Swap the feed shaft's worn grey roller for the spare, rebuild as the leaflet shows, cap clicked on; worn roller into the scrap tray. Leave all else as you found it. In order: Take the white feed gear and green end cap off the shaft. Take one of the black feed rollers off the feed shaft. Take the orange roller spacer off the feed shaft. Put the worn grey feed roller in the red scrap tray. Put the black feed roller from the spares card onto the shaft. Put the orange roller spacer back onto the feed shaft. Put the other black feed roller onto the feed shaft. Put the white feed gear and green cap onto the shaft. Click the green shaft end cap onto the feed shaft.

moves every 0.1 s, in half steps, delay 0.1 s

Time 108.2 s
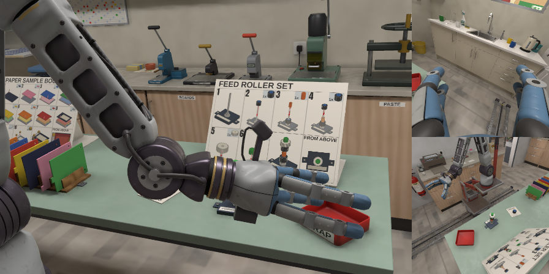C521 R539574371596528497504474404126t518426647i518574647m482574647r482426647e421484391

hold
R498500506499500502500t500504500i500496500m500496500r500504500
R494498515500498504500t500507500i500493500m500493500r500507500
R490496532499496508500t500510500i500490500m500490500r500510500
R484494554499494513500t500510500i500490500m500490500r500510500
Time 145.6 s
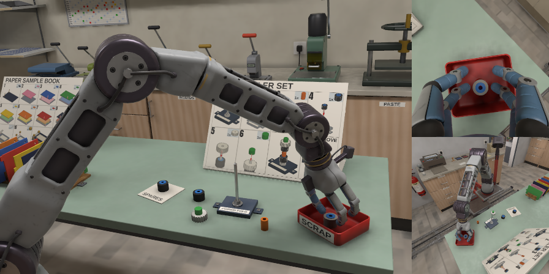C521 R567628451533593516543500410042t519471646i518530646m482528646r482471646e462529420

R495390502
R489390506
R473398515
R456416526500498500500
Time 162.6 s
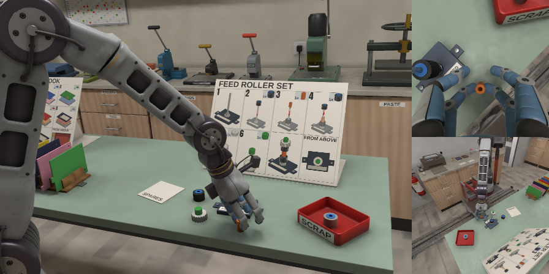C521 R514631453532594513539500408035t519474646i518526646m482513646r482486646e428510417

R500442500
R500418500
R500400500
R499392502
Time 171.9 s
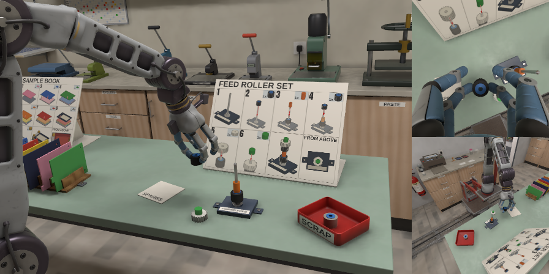C521 R489601494525593525570500429043t519470646i518530646m482521647r482479647e411507418

R578452453500520500500
R589480447500522500500
R585494447498522499500
R566504457498518499500
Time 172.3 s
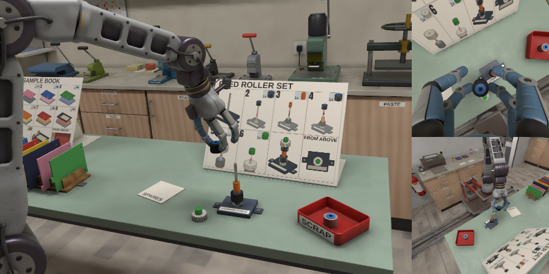C521 R504592484528593522560501420043t519470646i518530646m482521647r482479647e413507416

R548510471498514499500
R528516483
R516524491
R503518497
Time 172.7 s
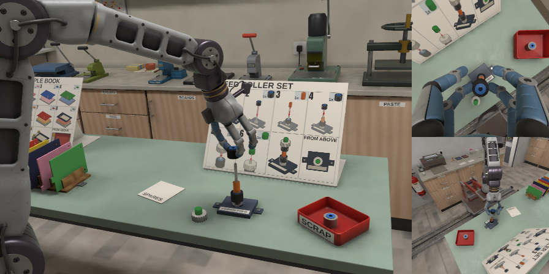C521 R513595479529594519554500416043t519470646i518530646m482521647r482479647e418508418

R500508500
hold
hold
R500508500
R500516500
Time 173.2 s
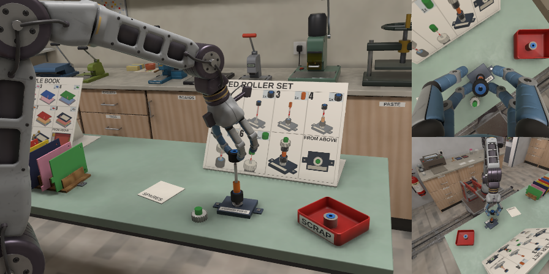C521 R514597478530594519554500416043t519470646i518530646m482521647r482479647e419508418

R500524500
R500530500
R500546500
R500560500
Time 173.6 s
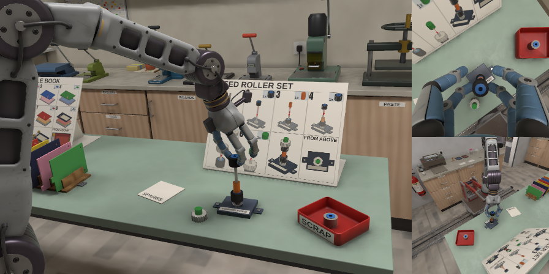C521 R514601479530594519554500416043t519470646i518530646m482521647r482479647e420509419

R500554500
R500536500
R500516500
hold
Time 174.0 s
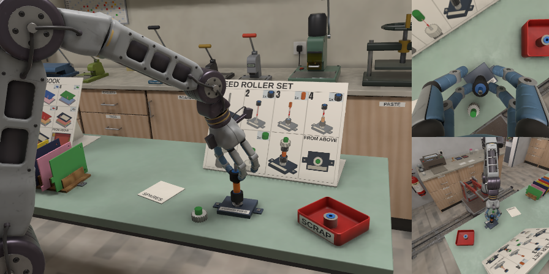C521 R514611479530594519554500416043t519470646i518530646m482521647r482479647e423510421

hold
hold
Rm500510500r500490500
Rm500512500r500488500
hold
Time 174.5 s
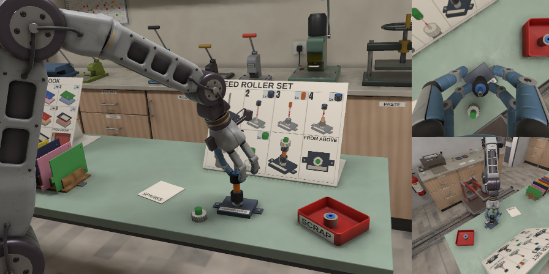C521 R514612479530594519554500416043t519470646i518530646m482523647r482476647e424510421

Rm500508500r500492500
Rm500501500r500499500
Rm500498500r500502500
Rm500497500r500503500
Rr500503500
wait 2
R500486500t500496501i500504501m500503500r500496500
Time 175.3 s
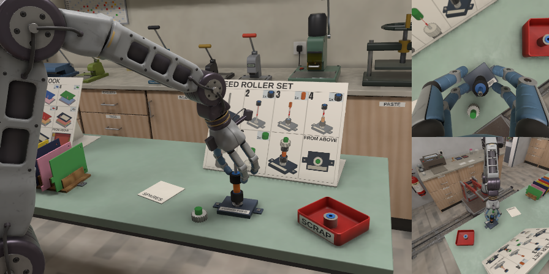C521 R514612479530594519554500416043t519470646i518530646m482530647r482470647e424510421

R500470500m500504499
R498442499i500504500
R496426499
R481434493m500501500
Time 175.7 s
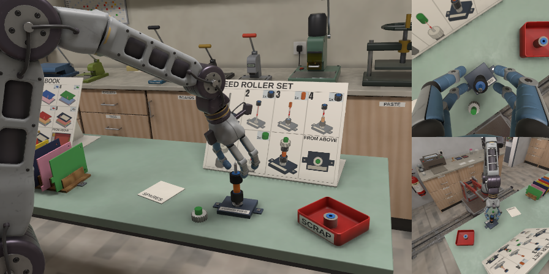C521 R514606479530594519554500416050t519467647i518533647m482533647r482467647e422509420

R462460487500498500500
R435494479499496502500
R416518474499494502500
R412542472499492504500
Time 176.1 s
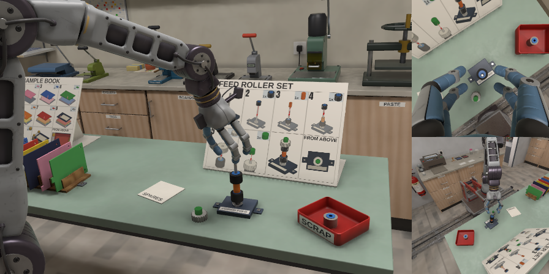C521 R506597476529594519555500416051t519466647i518534646m482534646r482466647e413507415

R420558473
R443576482499496502500
R461584489
R482586495
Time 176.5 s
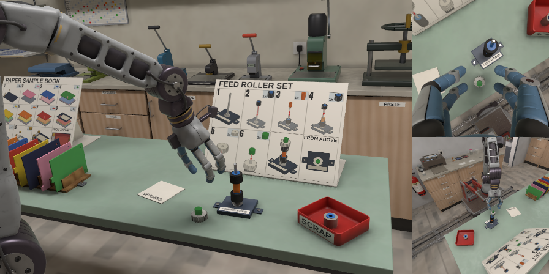C521 R491607471528594520558500419051t519466647i518534646m482534646r482466647e405505410

R494576498499500502500
R500556500
R500532500
R500512500
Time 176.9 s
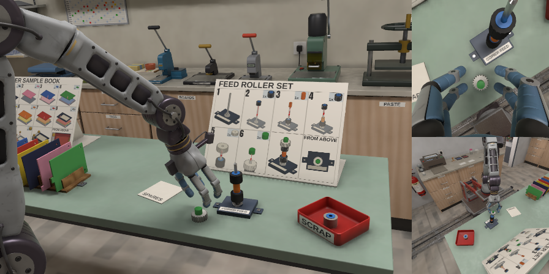C521 R488623470527594519559500419051t519466647i518534646m482534646r482466647e410506414

hold
hold
hold
R500508500
R500518500
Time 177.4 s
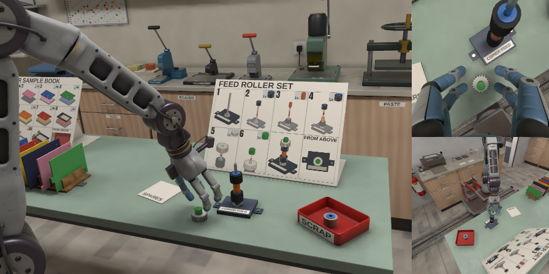C521 R488624470527594519559500419051t519466647i518534646m482534646r482466647e411506415

R500528500
R500532500
R500530500
R500524500
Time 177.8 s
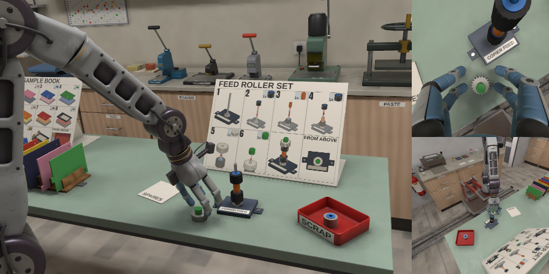C521 R488629470527594519559500419051t519466647i518534646m482534646r482466647e414507417

R500512500
hold
hold
Rm500490500r500509500
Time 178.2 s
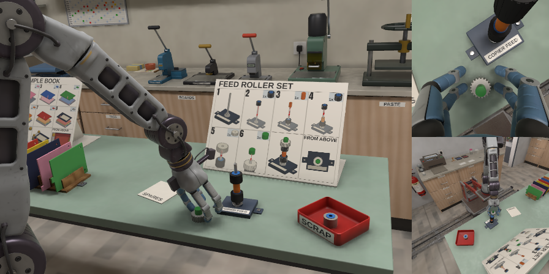C521 R488632470527594519559500419051t519466647i518534646m482534646r482466647e416508418

Rm500489501r500512500
Rm500486499r500514498
Rm500486498r500514498
Rm500484496r500516496
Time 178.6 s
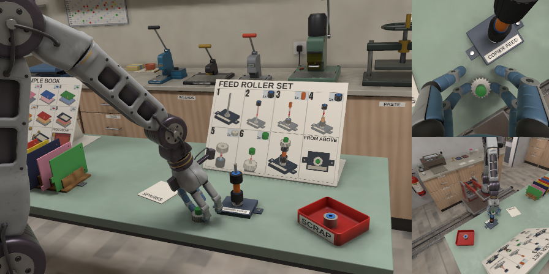C521 R488632470527594519559500419051t519466647i518534646m482527647r482474647e416508418

hold
Rr500516496
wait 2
R500496500
R500488500
R500476500
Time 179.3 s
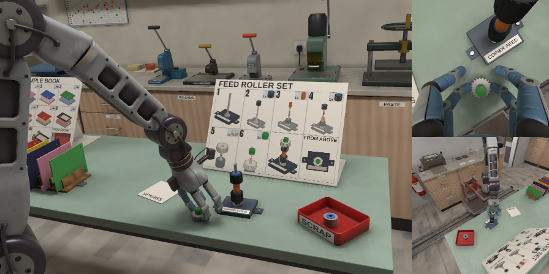C521 R488632470527594519559500419051t519466647i518534646m482526647r482475647e416508418

R500464500
R500448500
R500436500
R500422500
